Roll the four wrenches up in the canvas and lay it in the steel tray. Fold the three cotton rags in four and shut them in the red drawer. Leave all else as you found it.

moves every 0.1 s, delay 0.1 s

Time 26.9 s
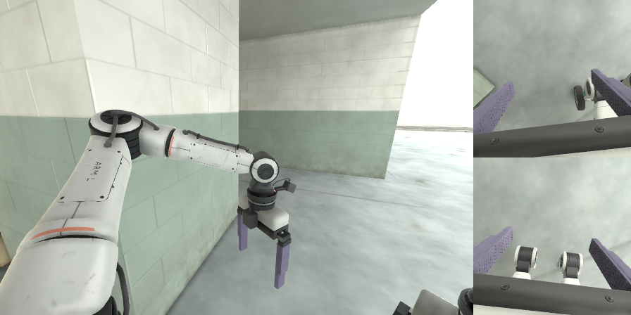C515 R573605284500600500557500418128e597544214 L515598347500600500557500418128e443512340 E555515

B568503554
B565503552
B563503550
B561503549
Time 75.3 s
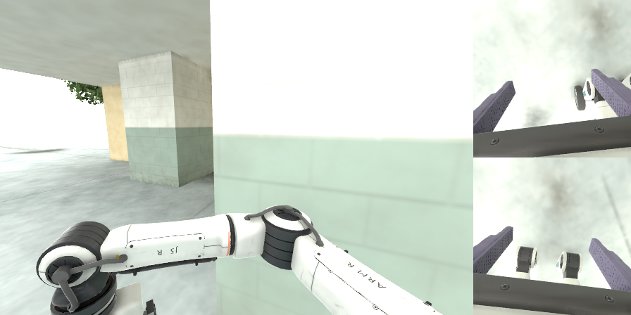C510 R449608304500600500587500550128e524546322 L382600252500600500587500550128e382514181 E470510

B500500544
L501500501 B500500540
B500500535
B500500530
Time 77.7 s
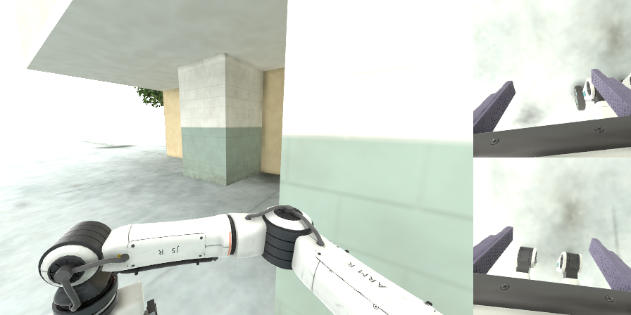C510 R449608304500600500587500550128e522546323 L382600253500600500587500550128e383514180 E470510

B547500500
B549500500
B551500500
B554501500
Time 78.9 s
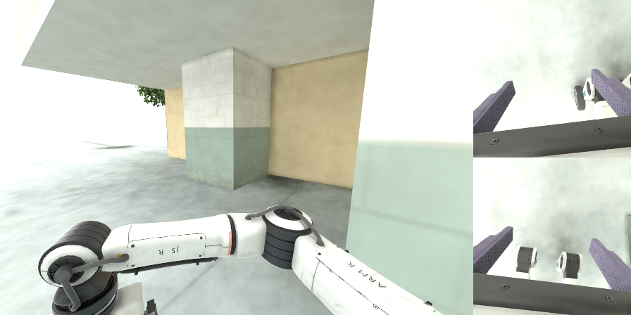C510 R449608304500600500587500550128e522546322 L382600252500600500587500550128e383514180 E470510

B571500500
B572500500
B573500500
B573500500
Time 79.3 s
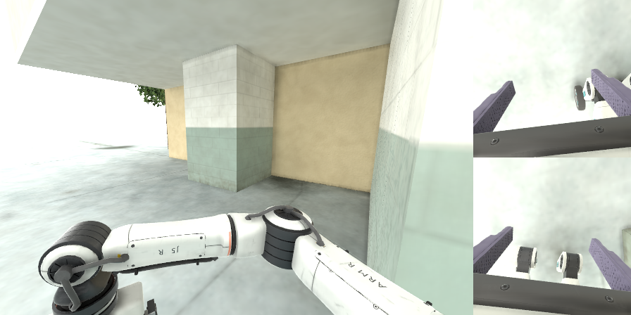C510 R449608304500600500587500550128e522546322 L382600252500600500587500550128e383514180 E470510

B574500500
B575500500
B576500500
B576500500
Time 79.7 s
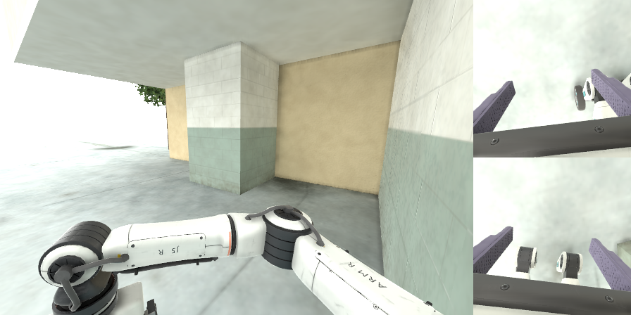C510 R449608304500600500587500550128e522546322 L382600252500600500587500550128e383514180 E470510

B575500500
B575500500
B576500500
B576500500
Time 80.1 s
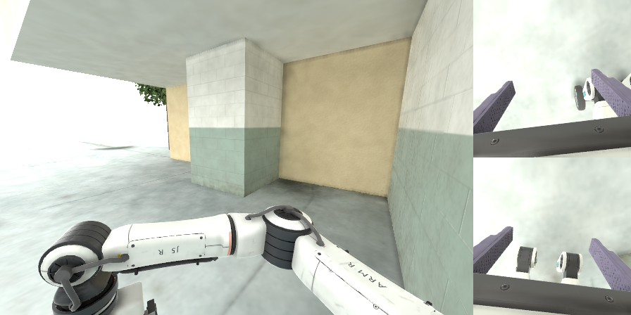C510 R449608304500600500587500550128e522546322 L382600252500600500587500550128e383514180 E470510

B575500500
B574500500
B574500500
B573500500
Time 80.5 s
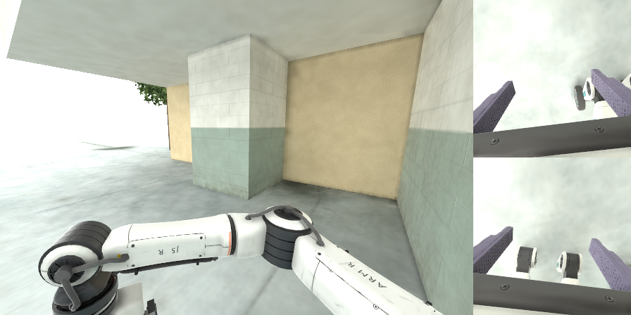C510 R449608304500600500587500550128e522546322 L382600252500600500587500550128e383514180 E470510

B572500500
B570500500
B569500500
B568501500
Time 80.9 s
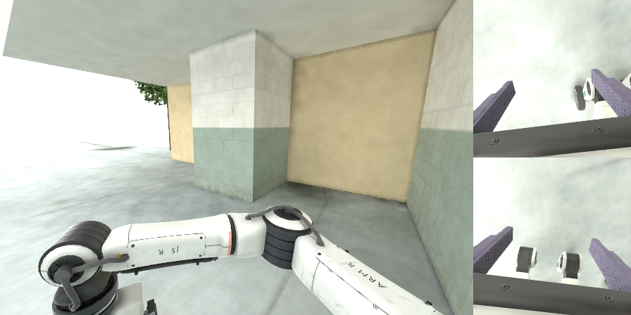C510 R449608304500600500587500550128e522546322 L382600252500600500587500550128e383514180 E470510

B566501501
B564500501
B562499500
B561500499
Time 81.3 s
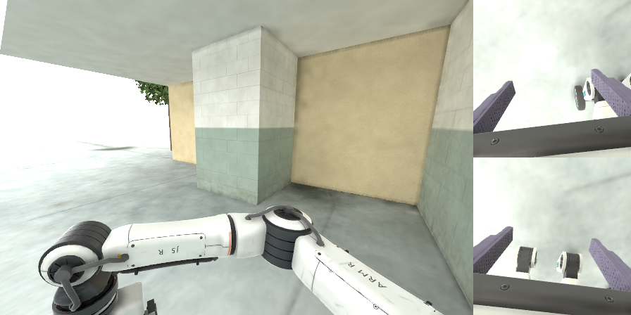C510 R449608304500600500587500550128e522546322 L382600252500600500587500550128e383514180 E470510

B559500500
B556500500
B554500500
B552500500
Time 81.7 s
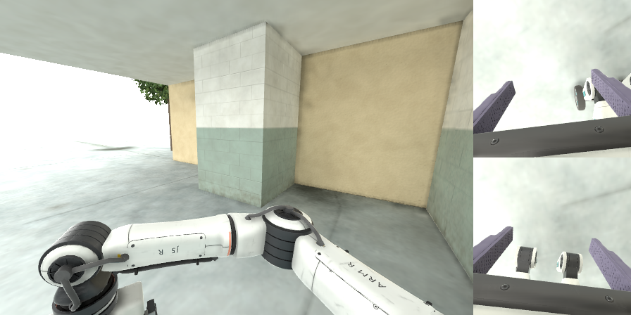C510 R449608304500600500587500550128e522546322 L382600252500600500587500550128e383514180 E470510

B549500500
B546500500
B544500500
B541500500
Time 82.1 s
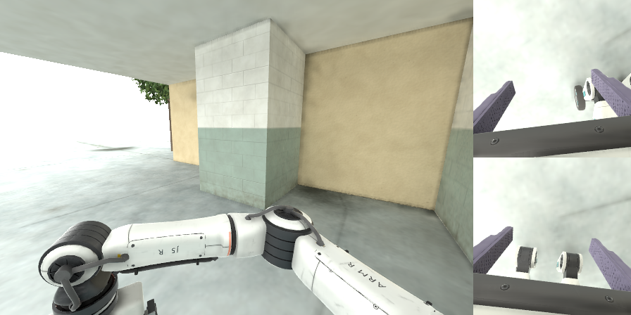C510 R449608304500600500587500550128e522546322 L382600252500600500587500550128e383514180 E470510

B538500500
B535500500
B532500500
B529500500
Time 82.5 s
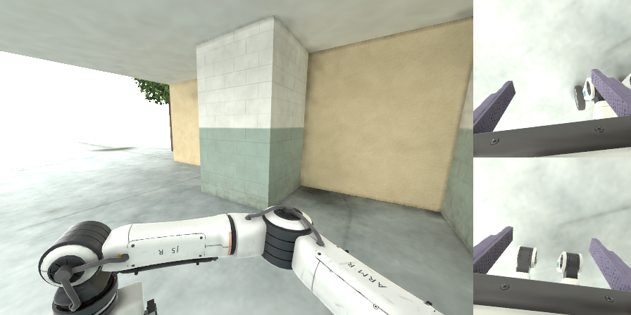C510 R449608304500600500587500550128e522546322 L382600252500600500587500550128e383514180 E470510

B526500500
B522500500
B519500500
B516500500
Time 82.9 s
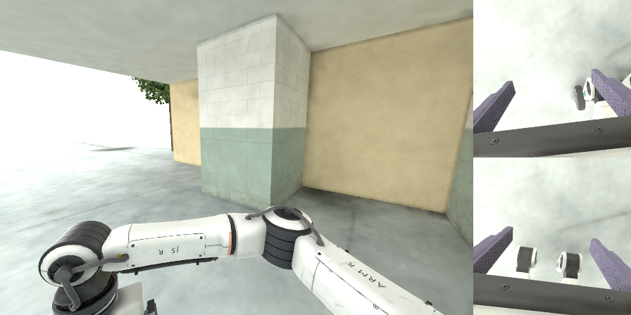C510 R449608304500600500587500550128e522546321 L382600252500600500587500550128e383514179 E470510

B513500500
B509500500
B506500500
hold
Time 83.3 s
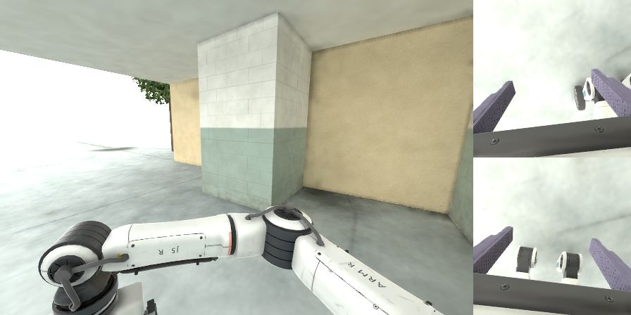C510 R449608304500600500587500550128e522546322 L382600252500600500587500550128e383514180 E470510

B502500500
B504500500
B508500500
B511500500
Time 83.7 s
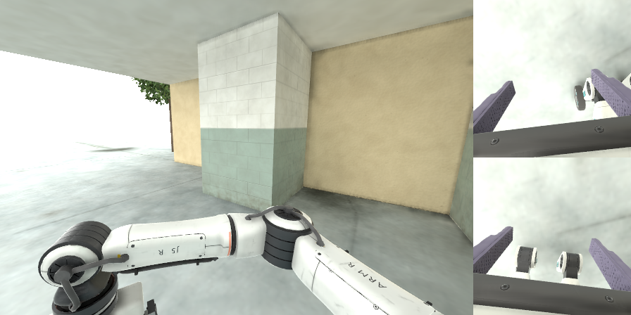C510 R449608304500600500587500550128e522546322 L382600252500600500587500550128e383514180 E470510

B514500500
B518500500
B521500500
B525500500
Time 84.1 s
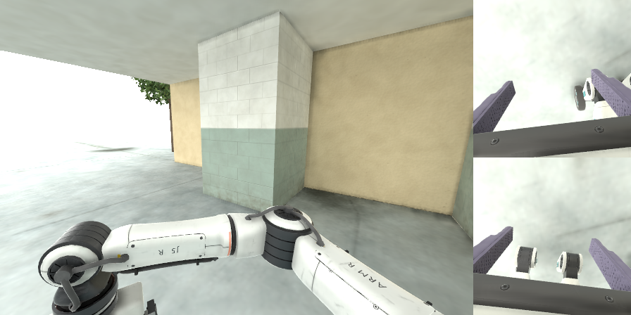C510 R449608304500600500587500550128e522546321 L382600252500600500587500550128e383514179 E470510

B528500500
B530500500
B533500500
B537500500
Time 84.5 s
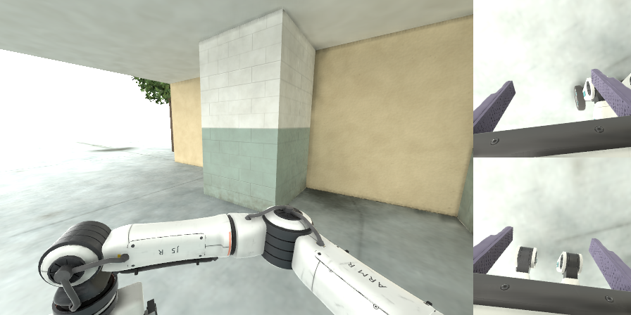C510 R449608304500600500587500550128e522546323 L382600253500600500587500550128e383514180 E470510

B540500500
B542500500
B545500500
B548500500
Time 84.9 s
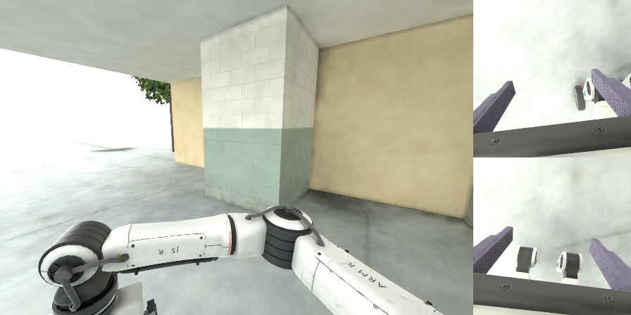C510 R449607304500600500587500550128e522546323 L382600253500600500587500550128e383514180 E470510

B551500500
B553500499
B555500499
B557500500
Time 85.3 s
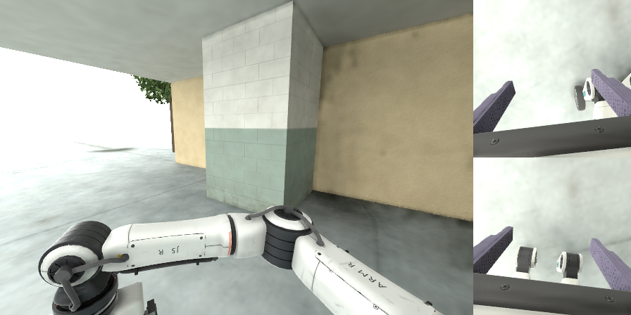C510 R449608304500600500587500550128e523546320 L382600252500600500587500550128e384514177 E470510

B560500500
B562500500
B564500500
B565500500
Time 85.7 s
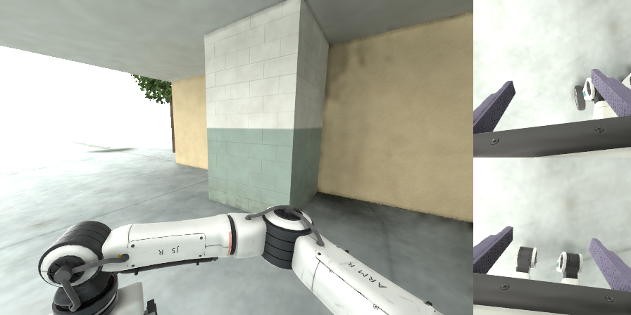C510 R449608304500600500587500550128e522546322 L382600252500600500587500550128e383514180 E470510

B567500500
B569500500
B570500499
B571500499
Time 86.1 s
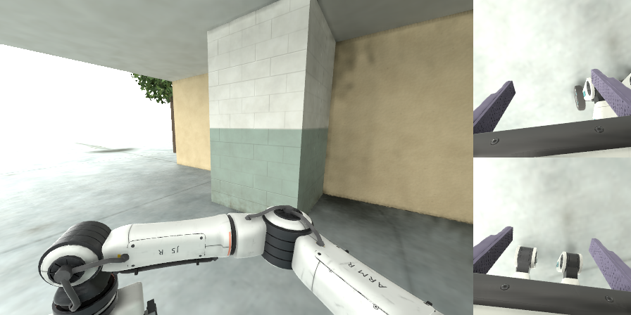C510 R449608304500600500587500550128e522546322 L382600252500600500587500550128e383514180 E470510

B572500500
B573500500
B574500500
B575500500
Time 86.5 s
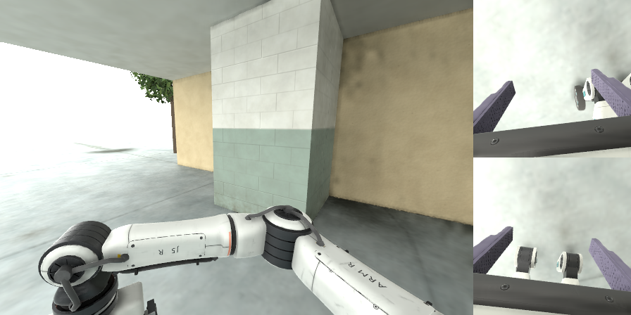C510 R449608304500600500587500550128e522546322 L382600252500600500587500550128e383514180 E470510

B576500500
B576500499
B576500499
B575500500
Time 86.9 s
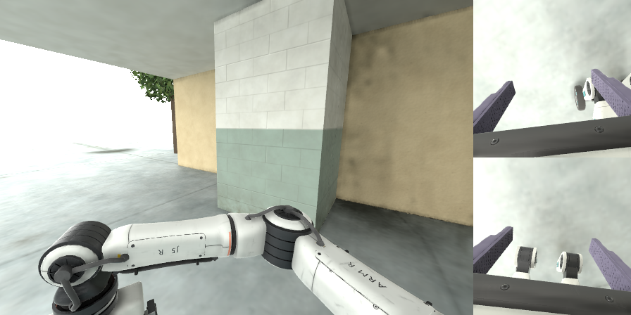C510 R449608304500600500587500550128e522546322 L382600252500600500587500550128e383514180 E470510

B575500500
B576500500
B576500500
B575500500
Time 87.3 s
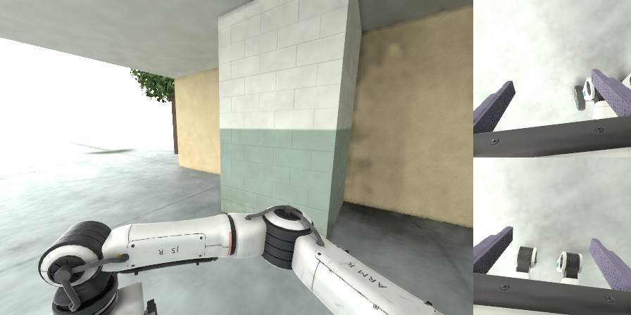C510 R449608304500600500587500550128e522546322 L382600252500600500587500550128e383514180 E470510

B573500500
B573500499
B572500499
B571500500
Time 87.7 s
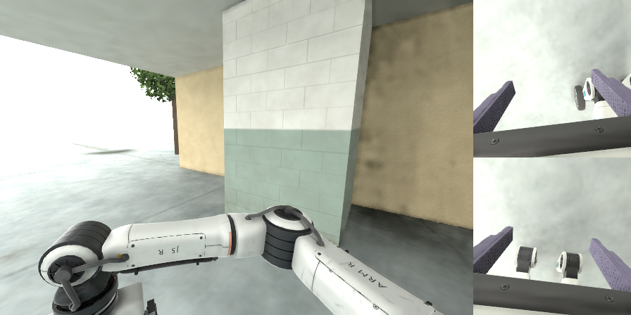C510 R449608304500600500587500550128e522546322 L382600252500600500587500550128e383514180 E470510

B569500500
B568500500
B567500500
B565500500
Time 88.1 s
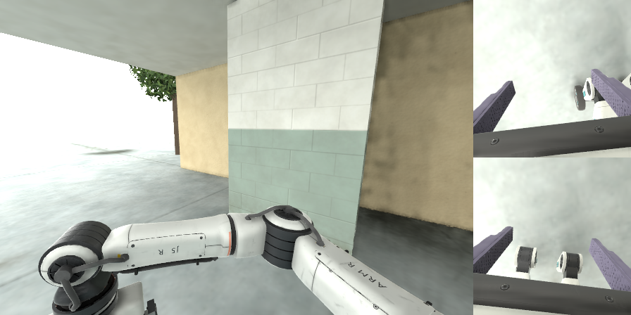C510 R449608304500600500587500550128e524546319 L382600252500600500587500550128e384514176 E470510

B563500500
B561500500
B559500499
B557500499
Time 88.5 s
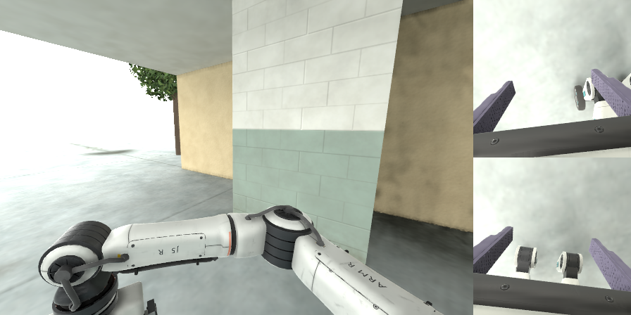C510 R449608304500600500587500550128e522546322 L382600252500600500587500550128e383514180 E470510

B554500500
B552500500
B550500500
B547500500
